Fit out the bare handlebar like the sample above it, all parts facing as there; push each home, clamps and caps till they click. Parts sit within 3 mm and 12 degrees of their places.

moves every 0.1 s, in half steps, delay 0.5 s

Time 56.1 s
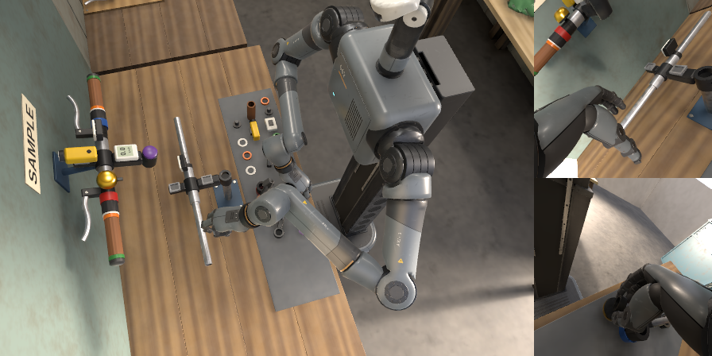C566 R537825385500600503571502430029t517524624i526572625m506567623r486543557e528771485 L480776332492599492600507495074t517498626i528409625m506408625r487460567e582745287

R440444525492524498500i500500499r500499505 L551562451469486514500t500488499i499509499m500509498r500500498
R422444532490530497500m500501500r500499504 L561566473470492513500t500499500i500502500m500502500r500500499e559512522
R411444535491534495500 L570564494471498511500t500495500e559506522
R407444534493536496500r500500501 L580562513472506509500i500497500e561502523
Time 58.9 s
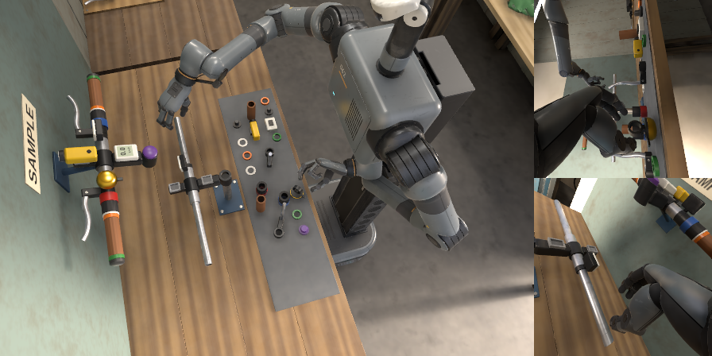C566 R437775424484599496436487424044t516517624i526578624m506577624r487540566e521753504 L546822390431547445571535439044t517484624i526423624m506423625r487460566e631767328

L498502499
L492504498500498500500
L485506494501496498500
L480510491501494498500
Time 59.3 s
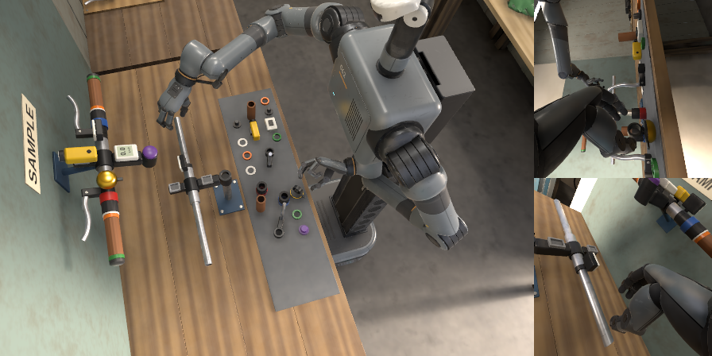C566 R437775424484599496436487424044t516517624i526578624m506577624r487540566e521753504 L546823390431547445571534439044t517484624i526423624m506423625r487460566e631767329

L475512488500494500500
L474514485
L480512486
L485510487
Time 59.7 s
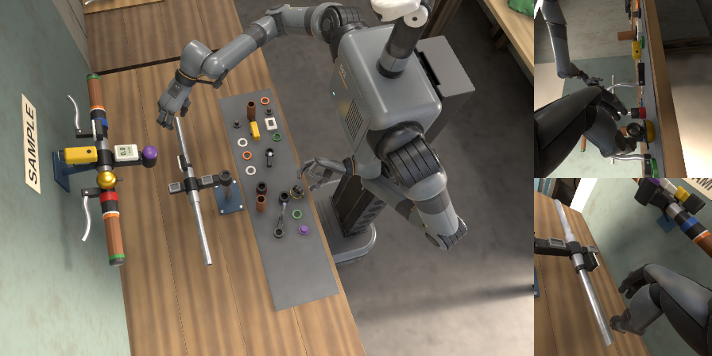C566 R437775424484599496436487424044t516517624i526578624m506577624r487540566e521753504 L545823390431547445572535440044t517484624i526423624m506423625r487460566e631768329

L492508491
L496504495t500497500i500502500m500503500
Lt500494500i500504500m500505500
Li500504500m500505500
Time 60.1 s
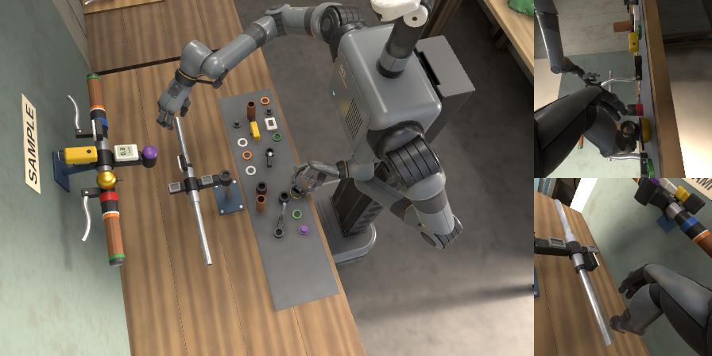C566 R437775424484599496436487424044t516517624i526578624m506577624r487540566e521753504 L540826387433547443574534442044t517484624i526423624m506423625r487460566e629770331

Lt500495500i500504500m500505500
Lt500496500i500504500m500505500
Lt500496500i500504500m500505500
Lt500496500i500504500m500505500
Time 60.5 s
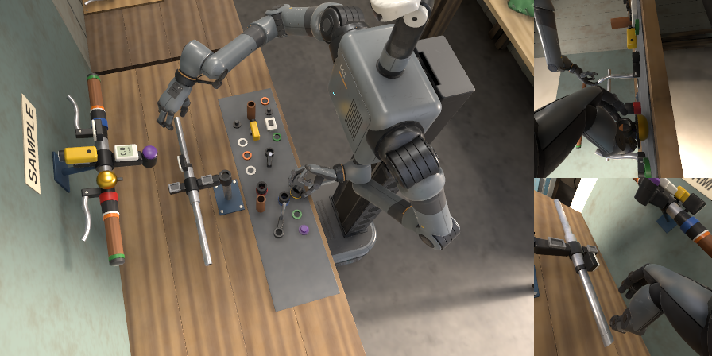C566 R437775424484599496436487424044t516517624i526578624m506577624r487540566e521753504 L538827385433547443574534442042t517483624i526424624m506424625r487460566e627770330

Lt499500500i500504500m500501500
Lt500501500i500504501
Lt500495499i500501500m500503499
Lt501485497i500503499m500507498r500499498
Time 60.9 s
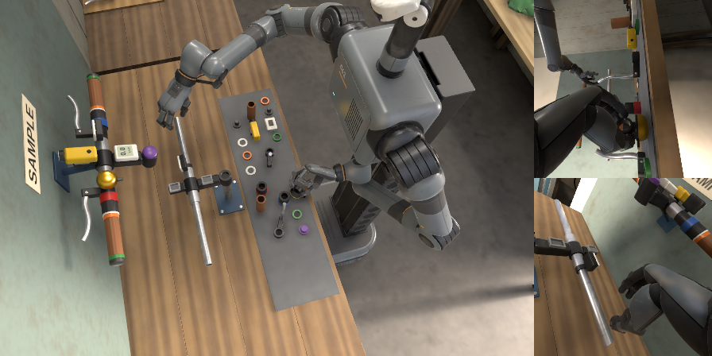C566 R437775424484599496436487424044t516517624i526578624m506577624r487540566e521753504 L538827385433547443574534442031t517477624i526429624m506431625r487460566e627770330

Lt501482495i500504498m500508497r500500497
Lt501484496i500506498
R507506499499502497500 L499496502t501485496i499507498m500509497r500500497
R517512503495502493500 L500490500500498500500r500500497
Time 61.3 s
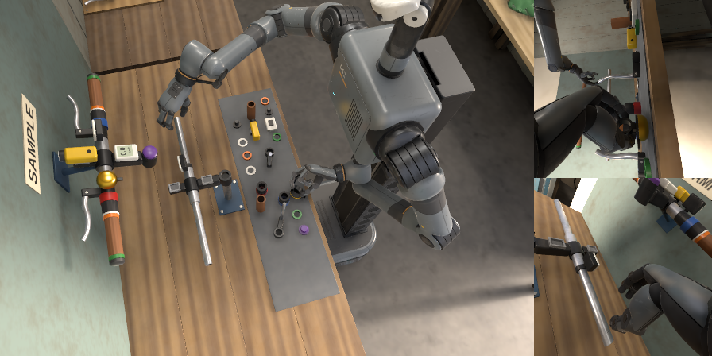C566 R437775424484599496436487424044t516517624i526578624m506577624r487540566e521753504 L538827385433547443574534442029t517478624i525432625m506432625r487460566e627770330

R530524503491502488500e527518506 L501482494
R545534505488504484500 L503476483500496500500t501485496r500500497
R562546505486506480500 L504472461497490498500
R569552507485508478500 L507472435495484497500t501484496i499507498m500510497r500499497
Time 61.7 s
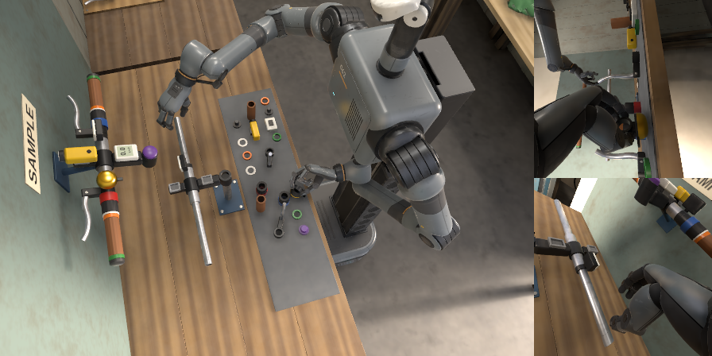C566 R437775424485599496436487424044t516517624i526578624m506577624r487540566e521753504 L538827385433547443574534442025t517474623i525432624m506432625r487460563e627770330

R574554508487508479500 L507478410493478496500t501482495i499508498m500511496
R577554507486508480500 L508486392491474495500t502480494i499509498m500512496
R581556507488510481500 L512490382491470495500t502479494r500499499
R581558507488510481500 L513490381494468494500i499509498
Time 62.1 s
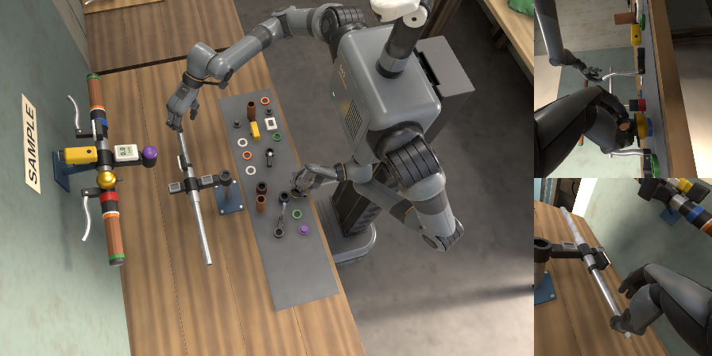C566 R445782424495599489433488427044t516517624i526578624m506577624r487540566e527757506 L538823383435548441576534444025t517474623i525432624m506433625r487460560e629769329

R583556508489512482500 L515492380497466494500r500499499
R584556511490512485500 L518494379498464495500
R585556509489512487500 L519496382501464494500
R587556508491512488500 L522498381506462494500
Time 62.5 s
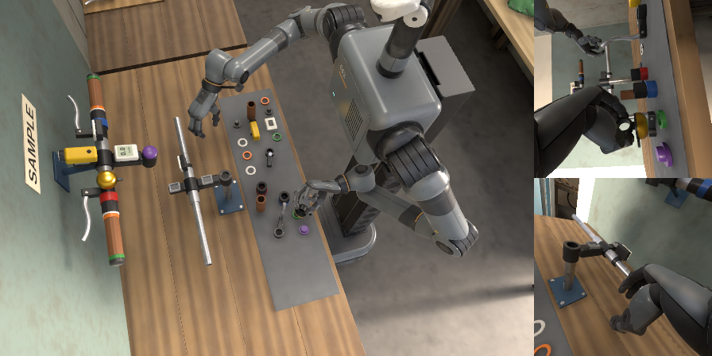C566 R463794426509597478427492432044t516517624i526578624m506577624r487540566e541761510 L540819361448546428585528456025t517474623i525432624m506433625r487459558e634762323

R589556509493514489500 L523498382510462494500
R589554509494514490500 L528500382514460492500
R581548507497512494500 L531502384517458491500
R568542506498510496500e576486479 L534504388521458491500
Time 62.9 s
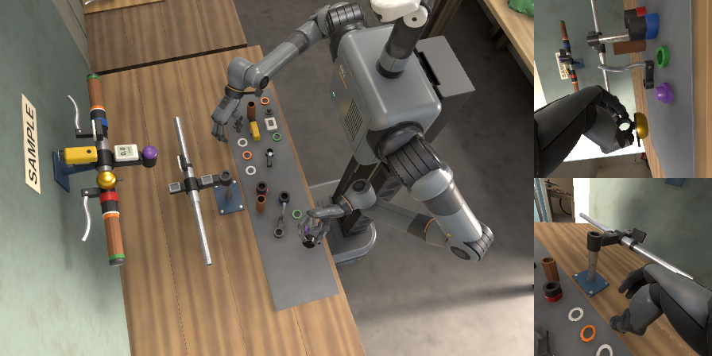C566 R482806428518593469420496440044t516517624i526578624m506577624r487540566e560762512 L545817334470547417595523479025t517474623i525433624m506433625r487458557e639754318

R548530504497508498500 L534504395527460492500
R530518503499506497500 L535506402531460494500
R513508501 L533506413535460495500e507470488
R504504500 L534508425538462494500e504468484
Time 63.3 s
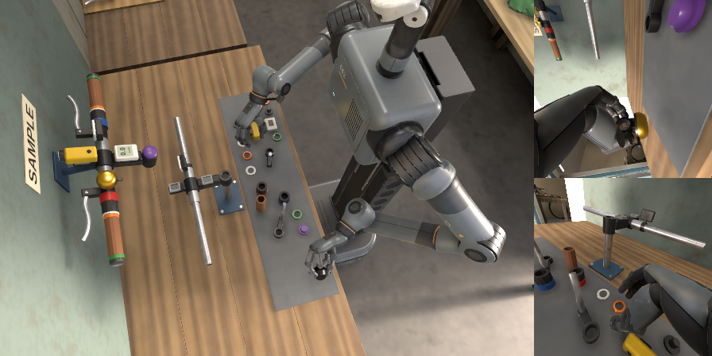C566 R501818429522590462414499449044t516517624i526578624m506577624r487540566e581760511 L552817308498556417598518509025t517474623i525433624m506433625r486458557e643747315

L530508439539466497500e503470486
L526506455540470498500e502470485
L520506470542474499500e498472483
L514506480543476501500e495472481
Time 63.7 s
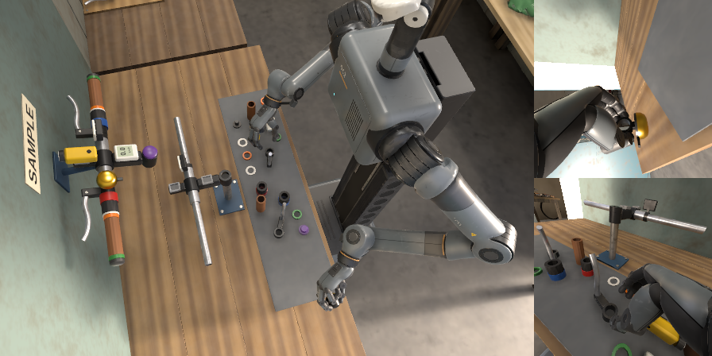C566 R511824430521589459411500454044t516517624i526578624m506577624r487540566e594757508 L560819286524572435591507541025t517474623i525433624m506433625r486458557e646739313

L505504491545478502500
L496504502545480502500
L485502514545482505500
L476500521547482506500
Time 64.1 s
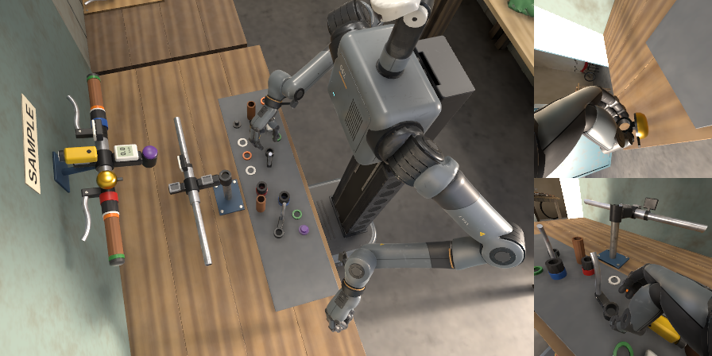C566 R511824430521589459411500453044t516517624i526578624m506577624r487540566e595757508 L567821275538586467578488561025t517474623i525433624m506433625r486458557e646733309

L464498530549484507500
L451494537550484510500
L440490542549484512500
L429488545549486514500
